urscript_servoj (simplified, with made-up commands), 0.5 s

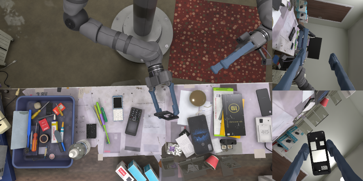R joints 19 30 -47 99 109 63 104, 662 -224 124, 99 -16 -2, 14 83 54, 50. L joints 30 26 -32 89 133 -59 31, 581 5 218, 21 -98 0, 0 0 100, 68. Camera 610 -348 901, -10 6 -99, 41 91 1
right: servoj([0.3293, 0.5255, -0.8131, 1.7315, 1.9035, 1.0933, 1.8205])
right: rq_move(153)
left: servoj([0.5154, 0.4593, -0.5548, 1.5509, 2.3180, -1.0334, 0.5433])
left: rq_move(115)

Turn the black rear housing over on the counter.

right: servoj([0.4715, 0.8331, -0.9842, 1.7067, 1.7485, 0.5373, 1.7458])
right: rq_move(171)
left: servoj([0.5174, 0.4568, -0.5565, 1.5491, 2.3156, -1.0318, 0.5439])
